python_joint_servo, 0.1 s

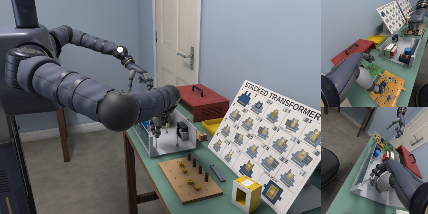R joints 76 49 -93 104 107 -49 -48, 462 -107 896, -2 5 -100, 0 100 5, 2, tips 15 38 124, 24 60 125, 6 51 124, -10 41 60, -21 40 54. L joints 95 83 -113 109 123 -33 -23, 468 299 952, -8 -39 -92, -86 49 -14, 91, tips 15 6 124, 24 -100 125, 6 -100 125, -10 -40 66, -22 -39 59. Torso joints 706. Base. Camera 244 -1076 1397, 22 90 -37, 97 -24 -2
right.servo_j([1.325, 0.856, -1.624, 1.807, 1.871, -0.851, -0.833])
right.gripper.move(0.002)
right.move_thumb(0.015, 0.038, 0.124)
right.move_index(0.024, 0.060, 0.125)
right.move_middle(0.006, 0.051, 0.124)
right.move_ring(-0.010, 0.041, 0.060)
right.move_little(-0.021, 0.040, 0.054)
left.servo_j([1.663, 1.455, -1.972, 1.903, 2.153, -0.579, -0.398])
left.gripper.move(0.091)
left.move_thumb(0.015, 0.006, 0.124)
left.move_index(0.024, -0.100, 0.125)
left.move_middle(0.006, -0.100, 0.125)
left.move_ring(-0.010, -0.040, 0.066)
left.move_little(-0.022, -0.039, 0.059)
torso.move(0.706)
base.move(0.000, 0.000, 0.000)

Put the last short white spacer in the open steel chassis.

right.servo_j([1.325, 0.854, -1.624, 1.807, 1.870, -0.851, -0.831])
right.gripper.move(0.000)
right.move_thumb(0.016, 0.041, 0.123)
right.move_index(0.023, 0.057, 0.124)
right.move_ring(-0.010, 0.041, 0.061)
right.move_little(-0.021, 0.040, 0.055)
left.servo_j([1.663, 1.455, -1.972, 1.903, 2.154, -0.579, -0.399])
left.move_index(0.024, -0.099, 0.125)
left.move_little(-0.021, -0.039, 0.059)
